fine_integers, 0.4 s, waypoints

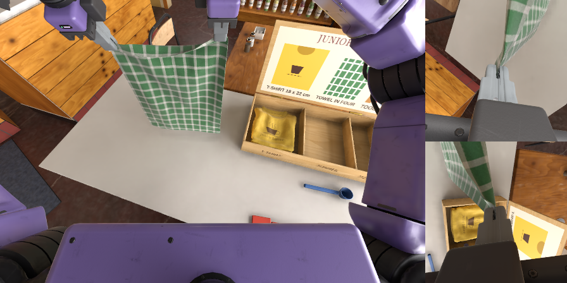R 504 -17 442, 43 0 -90, 90 -1 43, 2. L 503 240 422, 43 0 -90, -90 -1 -43, 3. Base. Head 0 60. Camera 117 0 639, 50 0 -87, 0 -100 0
50384,-1668,44201,19808,19663,4469,168,50307,23984,42191,-19816,19685,-4500,268,0,0,0,-5,10519

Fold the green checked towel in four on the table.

56972,-1677,44106,19761,19602,4579,49,56879,24007,42168,-19760,19634,-4600,432,1,0,4,-5,10489
